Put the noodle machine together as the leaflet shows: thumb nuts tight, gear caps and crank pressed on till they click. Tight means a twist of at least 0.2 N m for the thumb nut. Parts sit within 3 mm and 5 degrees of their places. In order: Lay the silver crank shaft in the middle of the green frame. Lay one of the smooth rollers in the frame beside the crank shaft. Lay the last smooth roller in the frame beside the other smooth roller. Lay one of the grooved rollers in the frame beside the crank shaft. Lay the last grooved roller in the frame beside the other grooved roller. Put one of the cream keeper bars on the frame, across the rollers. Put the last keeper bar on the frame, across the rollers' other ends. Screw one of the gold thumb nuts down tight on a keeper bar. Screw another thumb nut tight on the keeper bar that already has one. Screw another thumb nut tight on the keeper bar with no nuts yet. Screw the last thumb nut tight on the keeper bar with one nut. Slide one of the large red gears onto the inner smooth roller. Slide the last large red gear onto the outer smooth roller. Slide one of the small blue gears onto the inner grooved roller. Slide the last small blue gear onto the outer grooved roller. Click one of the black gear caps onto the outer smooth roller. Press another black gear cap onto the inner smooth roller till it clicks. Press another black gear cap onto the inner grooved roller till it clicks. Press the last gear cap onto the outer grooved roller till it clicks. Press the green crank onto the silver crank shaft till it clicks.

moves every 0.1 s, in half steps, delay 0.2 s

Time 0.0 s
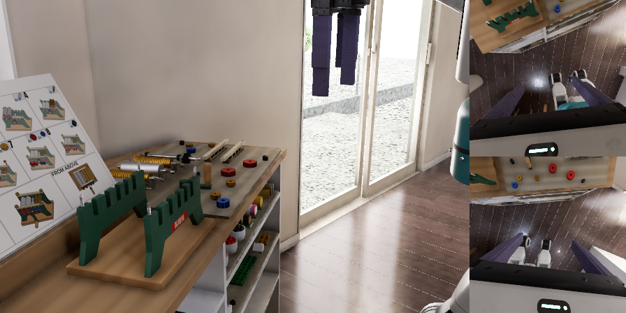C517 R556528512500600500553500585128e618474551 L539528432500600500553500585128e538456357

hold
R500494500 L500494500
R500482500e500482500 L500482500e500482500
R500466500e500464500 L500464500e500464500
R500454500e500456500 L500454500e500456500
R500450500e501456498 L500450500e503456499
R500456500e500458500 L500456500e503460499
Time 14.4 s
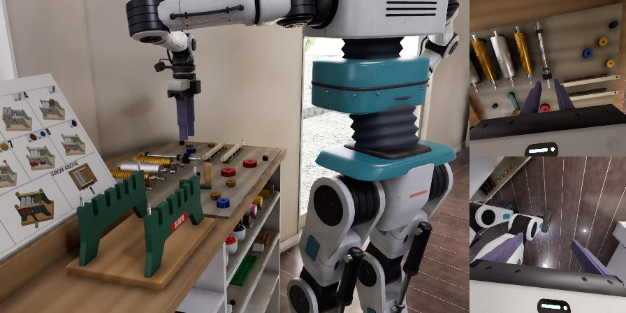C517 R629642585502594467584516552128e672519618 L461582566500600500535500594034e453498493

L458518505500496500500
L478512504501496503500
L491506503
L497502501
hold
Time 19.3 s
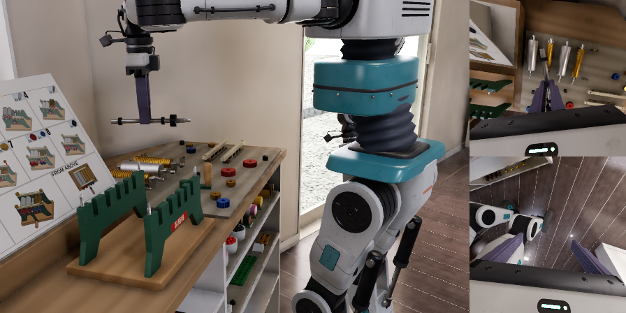C517 R603642594513594469562517577128e633519640 L441561520500600501499499600011e467492449

L500498500498500499500 B500500569
B500500563
L502498501 B500500556
B500500547
L501498503 B500500537
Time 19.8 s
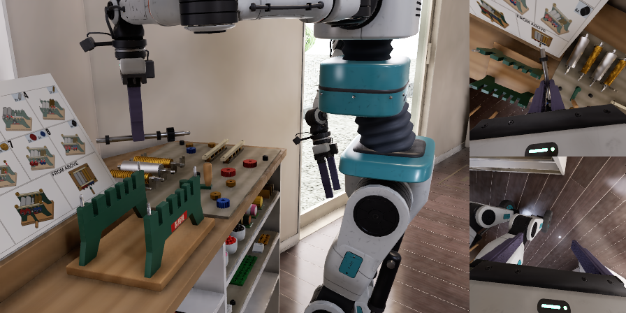C517 R581642595521594474538516591128e598519647 L445561480500600500472500596011e490492419

R502500501 B500500526
B500500514
L499498502
hold
hold
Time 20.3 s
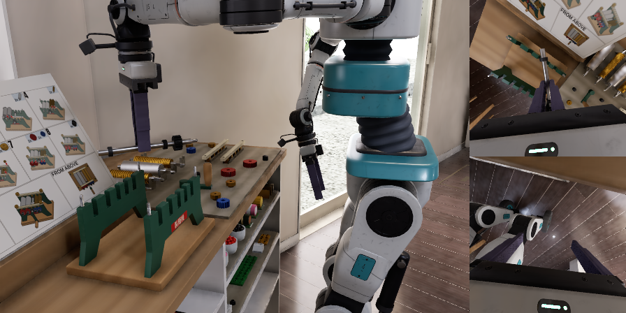C517 R572642594524594477527516595128e581519647 L451561462500600500460500592011e502492408

hold
hold
L502500489500508500500
L506502480500516500500
L509504472502522501500
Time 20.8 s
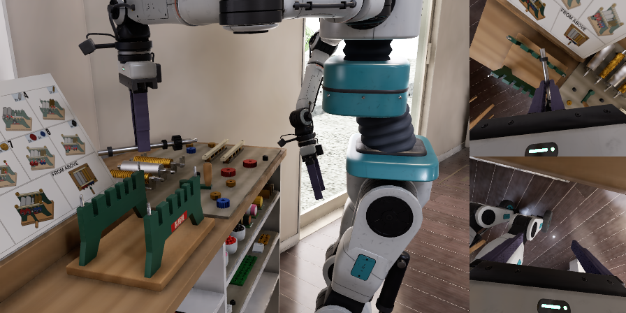C517 R572642594524594477527516595128e581519647 L451561462500600500461500592011e502492408

L510504468502528501500
L509504470501532498500
L506506473501532498500
L507506476502532501500
L507504478501532503500
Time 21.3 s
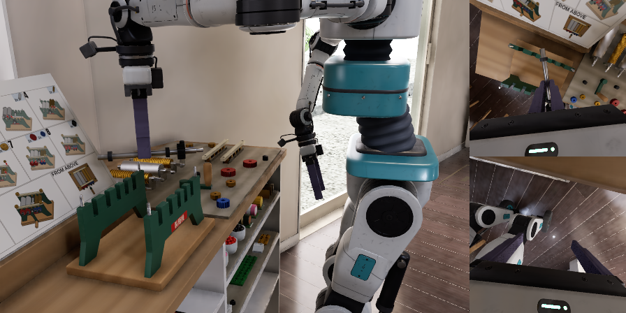C517 R572642594524594477527516595128e581519647 L453563454500600501489499599011e508493402

L507504483499532504500
L506506487499532504500
L507508486500530507500
L506508487500530507500
L507506490499522504500
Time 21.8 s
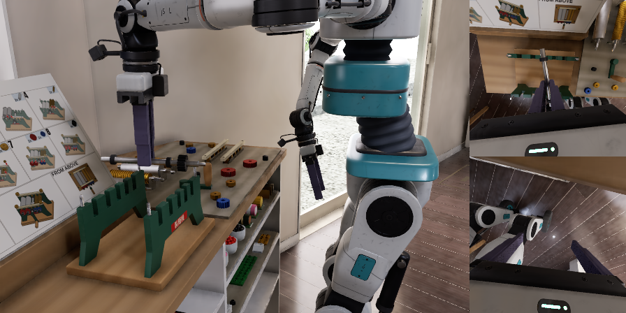C517 R572642594524594477527516595128e581519647 L454565449497600502517499599011e513493399

L504506493499514502500
L503504495499508502500
L502500497500504500500
hold
hold
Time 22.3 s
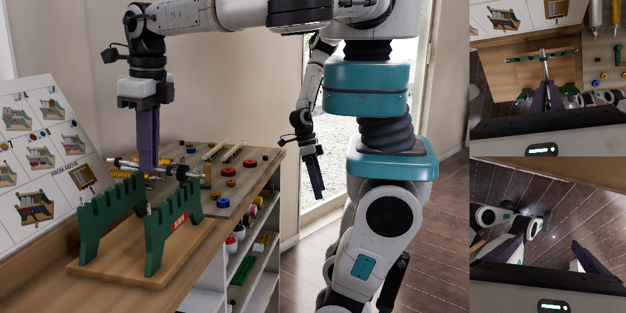C517 R572642594524594477527516595128e581519647 L456566447493600503533500595011e517493396

hold
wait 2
L499510497
L498522496498500499500
L499528497
L500528500
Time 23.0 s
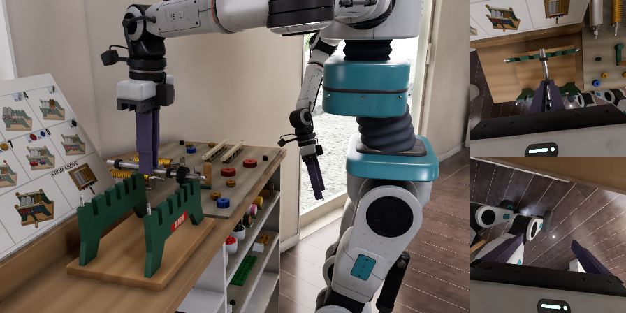C517 R572642594524594477527516595128e581519647 L455569446493600502533500595011e517493397

L500524500
L500518500
L503512499
L503508499
L503508499499500497500
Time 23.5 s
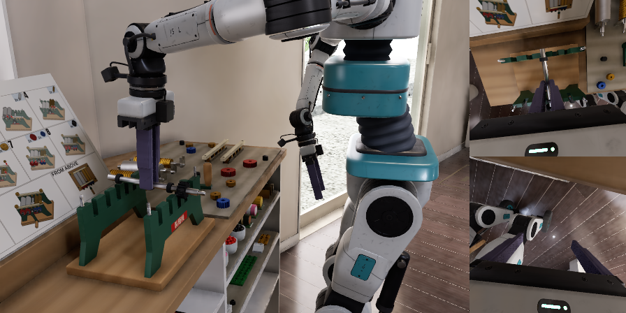C517 R572642594524594477527516595128e581519647 L455575446494600502533500595011e516494397

L501512498499500494500
L500518500497500491500
L500522500495500489500
L500522500
L499518502
